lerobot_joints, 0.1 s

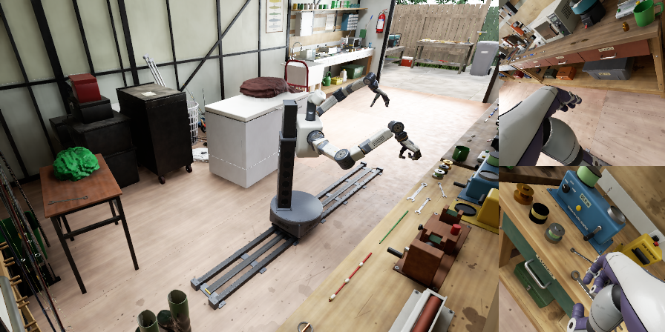R joints 111 77 -71 79 -109 95 -160, 508 -594 1006, 2 -1 -100, 91 -41 2, 19, tips 17 22 106, 17 69 107, 7 44 74, -10 40 66, -22 40 59. L joints 124 17 -75 71 -97 103 -128, 569 58 1128, 0 0 -100, -100 0 0, 96, tips 15 12 123, 21 -106 124, 4 -106 125, -13 -107 122, -28 -104 102. Torso joints 453. Base. Camera -397 -2081 1792, 0 88 -48, 100 0 -1
{"right_j1.pos": 111.4, "right_j2.pos": 76.8, "right_j3.pos": -71.1, "right_j4.pos": 79.0, "right_j5.pos": -108.9, "right_j6.pos": 94.7, "right_j7.pos": -160.0, "right_grip.pos": 20, "right_thumb_x.pos": 16.6, "right_thumb_y.pos": 22.1, "right_thumb_z.pos": 106.0, "right_index_x.pos": 17.0, "right_index_y.pos": 69.2, "right_index_z.pos": 107.5, "right_middle_x.pos": 6.7, "right_middle_y.pos": 43.5, "right_middle_z.pos": 74.1, "right_ring_x.pos": -9.8, "right_ring_y.pos": 40.2, "right_ring_z.pos": 65.5, "right_little_x.pos": -21.6, "right_little_y.pos": 39.6, "right_little_z.pos": 59.0, "left_j1.pos": 124.3, "left_j2.pos": 17.5, "left_j3.pos": -74.9, "left_j4.pos": 70.9, "left_j5.pos": -97.3, "left_j6.pos": 102.6, "left_j7.pos": -127.7, "left_grip.pos": 100, "left_thumb_x.pos": 15.0, "left_thumb_y.pos": 12.0, "left_thumb_z.pos": 123.1, "left_index_x.pos": 21.1, "left_index_y.pos": -105.6, "left_index_z.pos": 124.2, "left_middle_x.pos": 4.0, "left_middle_y.pos": -106.2, "left_middle_z.pos": 125.3, "left_ring_x.pos": -12.6, "left_ring_y.pos": -106.9, "left_ring_z.pos": 121.5, "left_little_x.pos": -28.2, "left_little_y.pos": -104.4, "left_little_z.pos": 102.2, "t1.pos": 453.2, "forward.pos": 0.0, "left.pos": 0.0, "turn_left.pos": 0.0}

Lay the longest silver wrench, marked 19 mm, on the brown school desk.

{"right_j1.pos": 109.4, "right_j2.pos": 77.2, "right_j3.pos": -71.9, "right_j4.pos": 73.3, "right_j5.pos": -112.7, "right_j6.pos": 91.1, "right_j7.pos": -160.5, "right_grip.pos": 14, "right_thumb_x.pos": 16.6, "right_thumb_y.pos": 27.0, "right_thumb_z.pos": 105.0, "right_index_x.pos": 18.0, "right_index_y.pos": 63.2, "right_index_z.pos": 105.5, "right_middle_x.pos": 5.8, "right_middle_y.pos": 43.5, "right_middle_z.pos": 73.1, "right_ring_x.pos": -9.8, "right_ring_y.pos": 40.2, "right_ring_z.pos": 64.5, "right_little_x.pos": -20.6, "right_little_y.pos": 39.5, "right_little_z.pos": 58.0, "left_j1.pos": 124.3, "left_j2.pos": 17.5, "left_j3.pos": -74.9, "left_j4.pos": 70.8, "left_j5.pos": -97.3, "left_j6.pos": 102.7, "left_j7.pos": -127.7, "left_grip.pos": 100, "left_thumb_x.pos": 15.0, "left_thumb_y.pos": 12.0, "left_thumb_z.pos": 123.1, "left_index_x.pos": 21.1, "left_index_y.pos": -105.6, "left_index_z.pos": 124.2, "left_middle_x.pos": 4.0, "left_middle_y.pos": -106.2, "left_middle_z.pos": 125.3, "left_ring_x.pos": -12.6, "left_ring_y.pos": -106.9, "left_ring_z.pos": 121.5, "left_little_x.pos": -28.2, "left_little_y.pos": -104.4, "left_little_z.pos": 102.2, "t1.pos": 453.2, "forward.pos": 0.1, "left.pos": 0.1, "turn_left.pos": 0.0}
